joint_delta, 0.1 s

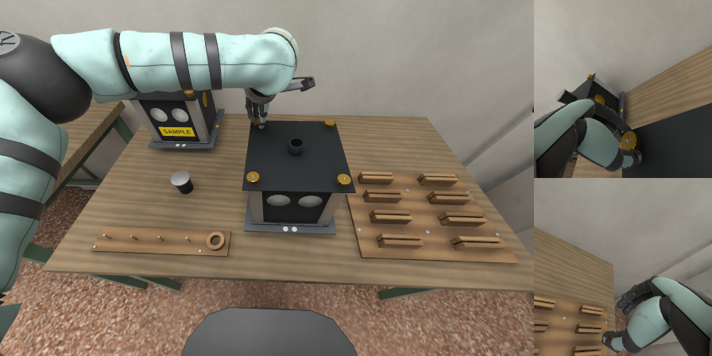R joints 74 110 -35 118 121 -111 104, 443 -417 1122, 0 0 -100, 82 -57 0, 36, tips 12 15 104, 17 64 105, 4 64 105. L joints 112 37 -84 88 105 -112 139, 588 40 996, 1 0 -100, -88 -47 0, 21, tips 12 -20 105, 18 -55 106, 4 -51 106. Torso joints 190. Base. Head 2 42. Camera 176 2 1300, 60 3 -80, 3 -100 -1

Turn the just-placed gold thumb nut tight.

R500500500500500499501499t500499500i500500500m500500500 L474521532526458536409483t500493499i500505499m500500499 B500500500 E501500
